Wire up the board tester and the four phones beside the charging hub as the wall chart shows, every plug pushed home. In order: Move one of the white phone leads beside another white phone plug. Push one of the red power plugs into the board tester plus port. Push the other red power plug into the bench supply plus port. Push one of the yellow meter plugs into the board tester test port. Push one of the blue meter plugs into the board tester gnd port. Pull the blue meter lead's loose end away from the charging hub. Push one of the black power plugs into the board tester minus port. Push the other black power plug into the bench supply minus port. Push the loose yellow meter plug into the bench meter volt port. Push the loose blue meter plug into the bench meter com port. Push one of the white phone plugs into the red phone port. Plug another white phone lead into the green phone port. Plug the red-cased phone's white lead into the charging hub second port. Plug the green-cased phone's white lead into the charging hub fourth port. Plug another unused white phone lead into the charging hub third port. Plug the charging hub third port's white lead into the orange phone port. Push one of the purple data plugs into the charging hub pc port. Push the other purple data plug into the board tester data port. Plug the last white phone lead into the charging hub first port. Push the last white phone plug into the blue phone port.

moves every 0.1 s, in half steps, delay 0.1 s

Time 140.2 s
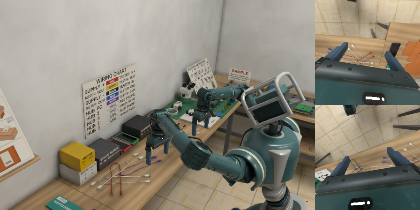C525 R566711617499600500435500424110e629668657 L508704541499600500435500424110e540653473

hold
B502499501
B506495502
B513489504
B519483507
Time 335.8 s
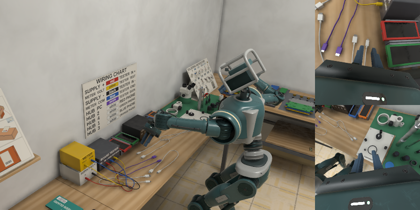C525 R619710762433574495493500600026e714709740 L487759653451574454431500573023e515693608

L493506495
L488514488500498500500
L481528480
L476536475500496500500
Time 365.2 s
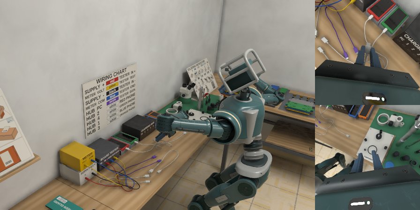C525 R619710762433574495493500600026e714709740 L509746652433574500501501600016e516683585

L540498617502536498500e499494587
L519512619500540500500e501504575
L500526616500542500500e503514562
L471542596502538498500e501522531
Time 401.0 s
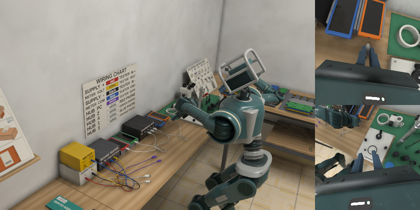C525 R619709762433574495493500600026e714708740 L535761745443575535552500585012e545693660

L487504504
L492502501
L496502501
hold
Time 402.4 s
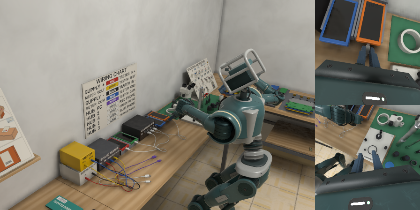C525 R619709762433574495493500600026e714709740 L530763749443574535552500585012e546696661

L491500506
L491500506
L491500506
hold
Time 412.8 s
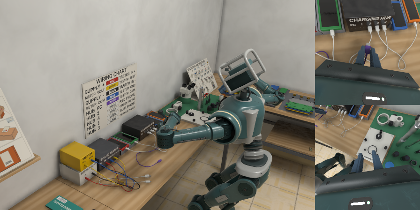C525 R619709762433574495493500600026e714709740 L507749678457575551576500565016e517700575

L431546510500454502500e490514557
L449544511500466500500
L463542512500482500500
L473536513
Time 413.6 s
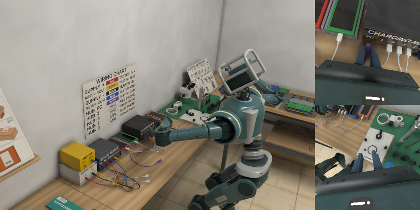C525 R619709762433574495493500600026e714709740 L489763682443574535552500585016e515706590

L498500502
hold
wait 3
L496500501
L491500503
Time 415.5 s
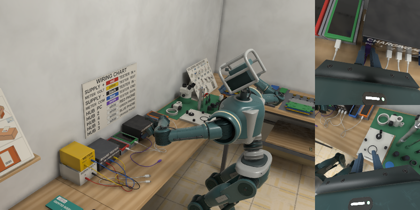C525 R619709762433574495493500600026e714709740 L485763684443574536553500585016e515707592

L491502504
L494500501500500502500
L498500500500500500500
L500500498
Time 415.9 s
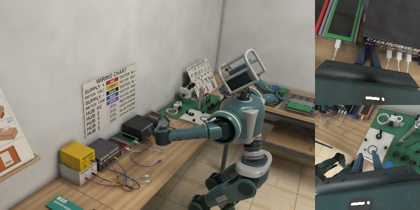C525 R619709762433574495493500600026e714709740 L485763684443574535552500585016e515707592

L502500498500500500500
hold
hold
L502500498498500500510
L502500498498500500509e498488502
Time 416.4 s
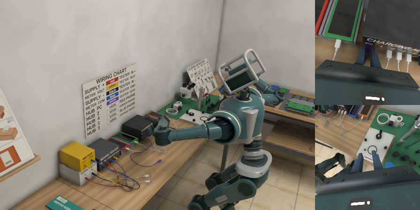C525 R619710762433574495493500600026e714709740 L485763684443574535552500585016e515707592

Le498490500
L500498500
L502494498
L505484495
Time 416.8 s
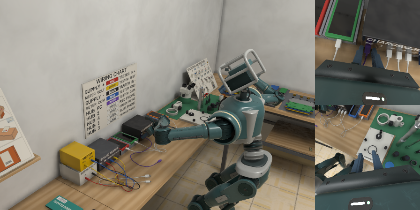C525 R619710762433574495493500600026e714709740 L486763684443574535552500585025e515705592

L514470490
L528460483
L530460481
L526468482
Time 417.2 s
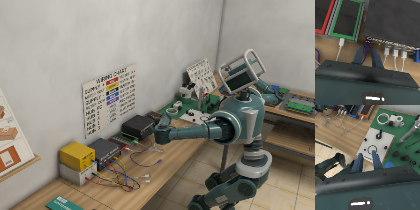C525 R619710762433574495493500600026e714709740 L490756681443574535552500585025e515702588

L516480489
hold
hold
hold
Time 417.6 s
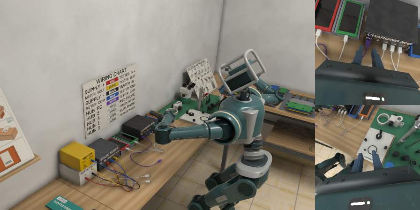C525 R619709762433574495493500600026e714709740 L493752679443574535552500585025e515701587

hold
L503500496500506500497
L504500489500514500500
L505498474500526500500
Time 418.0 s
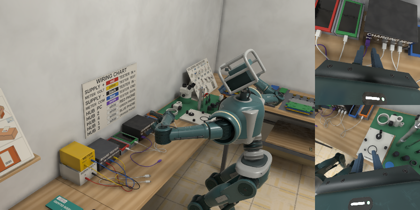C525 R619710762433574495493500600026e714709740 L493752679444574536555501583022e515701586

L509498463500540498500
L510498453500552498500e527478405
L513498450500558498500
L513496448500558498500
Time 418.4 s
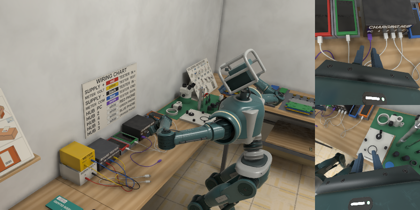C525 R619709762433574495493500600026e714709740 L495752670459575552579500562022e519699571

L513496450500554500500
L513496450500554500500
L513496450500554500500
L513496450500554498500
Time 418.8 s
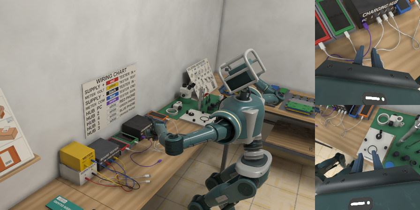C525 R619710762433574495493500600026e714709740 L498751659483575564597500526022e527695555

L515498448500556498500
L518500446500558500500
L518498446502560500500
L515500448502562498500
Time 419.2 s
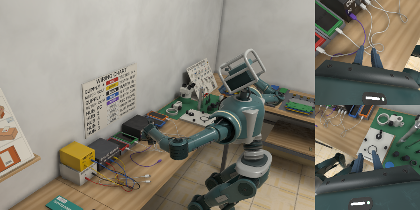C525 R619709762433574495493500600026e714709740 L501751648510575566599500485022e532696548

L515502450500562498500
L515506448500556500500
L512510443500546500500
L511520437500530500500
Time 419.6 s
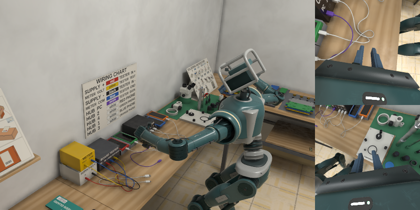C525 R619710762433574495493500600026e714709740 L505751636536574557584500446022e532698549

L508530434500514500500
L506534442
L505528462
L502518480
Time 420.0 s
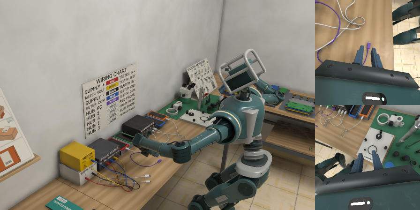C525 R619709762433574495493500600026e714709740 L506757624541574553578501438022e535698545

L499508492
L500504498
hold
L500500500
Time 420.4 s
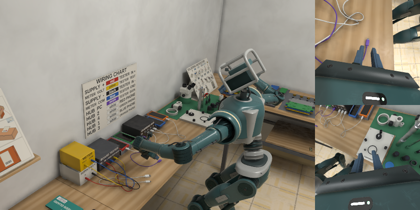C525 R619710762433574495493500600026e714709740 L507759622541574553578500438022e536699544

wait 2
L505506507
L512516514
L520526524
L525532531
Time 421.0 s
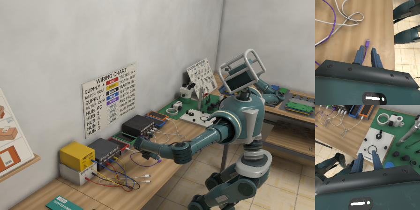C525 R619710762433574495493500600026e714709740 L508762624541574553578500438022e536699544

L522532526e487504514
L515530517e487500514
L508524510500500500500e492502509
L505520505
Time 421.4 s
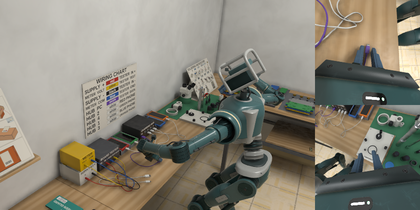C525 R619710762433574495493500600026e714709740 L512768629542574552578500438022e534700547

L502512502
hold
L500504500500500500478
hold
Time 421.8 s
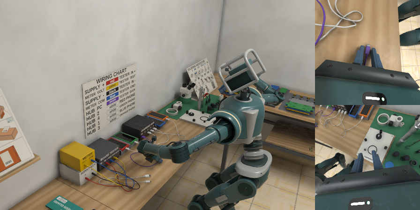C525 R619709762433574495493500600026e714709740 L512770629542574553578500438022e533700547

hold
hold
hold
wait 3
L501492494
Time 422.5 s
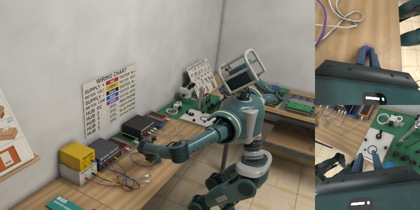C525 R619710762433574495493500600026e714709740 L512770630541574553578501438012e533700547

L497478491
L487456492
L481442493500496500500
L477440506500478500500
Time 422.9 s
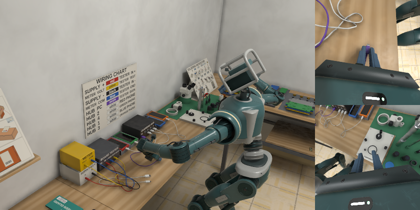C525 R619710762433574495493500600026e714709740 L511763628541574553579500438012e535699545

L470450519500458500500
L456464521500446500500
L445478514500442500500
L440486506500440500500
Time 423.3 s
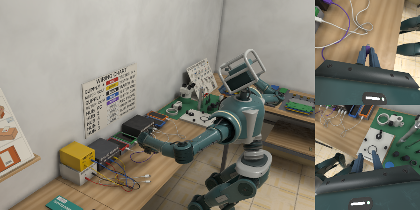C525 R619710762433574495493500600026e714709740 L504754631526574561592500461012e538697542

L440492497500438500500
L439498491500438502500
L435502486500440502500
L433502486500440500500
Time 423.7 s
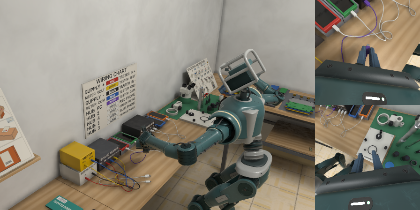C525 R619709762433574495493500600026e714709740 L491752630497574567600500505012e542697539

L435504486498440500500
L433506486498438502500
L429510487500438502500
L428516491500438500500
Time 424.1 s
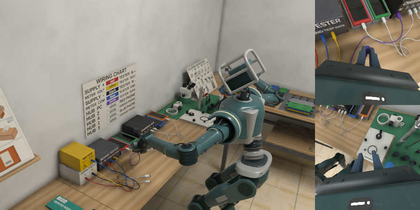C525 R619709762433574495493500600026e714709740 L477753627468575558588500548012e541697539

L434520494500440500500e466500530
L446520496500450502500
L455520500500462502500
L464530506498478500500
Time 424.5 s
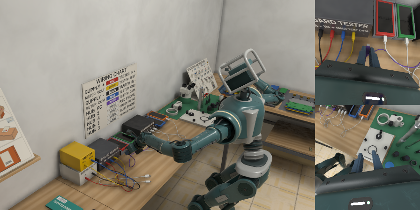C525 R619709762433574495493500600026e714709740 L463756625447574541561500579012e535697545

L470532511
L478524510500498500500
L484510509
L491502504
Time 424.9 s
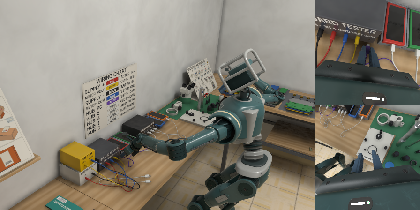C525 R619710762433574495493500600026e714709740 L456762627443575535553500585012e530699551

L495500503
hold
L498500502
hold
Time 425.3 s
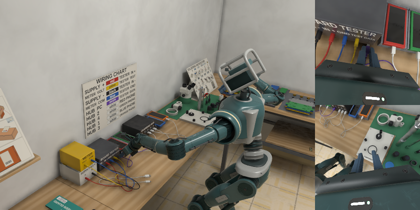C525 R619710762433574495493500600026e714709740 L455763628443574535552500585012e529700552

L500500500
hold
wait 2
L496500501
L491500503
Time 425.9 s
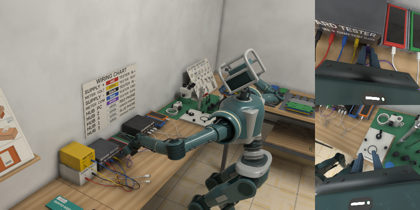C525 R619710762433574495493500600026e714709740 L455763628443574535552500585012e529700552

L491500504
L491500506
L493500507
L493500505
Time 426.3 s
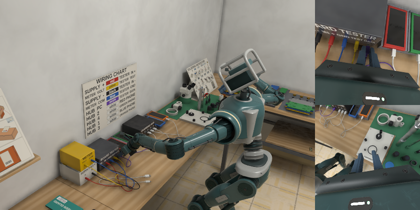C525 R619709762433574495493500600026e714709740 L453763629443575535552500585012e528700553

L493500505
hold
hold
L491502506502500502500
L486502508
